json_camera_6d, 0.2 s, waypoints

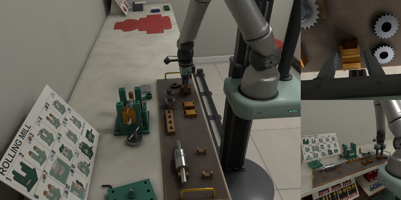R 174 -68 1269, 7 83 56, -1 -56 83, 50. Base. Camera 718, -7 -83 -56
{"arm": {"position": [0.174, -0.068, 1.269], "rotation": [-0.997, 0.069, 0.028, -0.015, -0.556, 0.831], "gripper": 0.050}, "base": [0.000, 0.000, 0.000]}

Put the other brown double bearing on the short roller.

{"arm": {"position": [0.174, -0.066, 1.270], "rotation": [-0.997, 0.067, 0.027, -0.014, -0.556, 0.831], "gripper": 0.050}, "base": [0.000, 0.000, 0.000]}
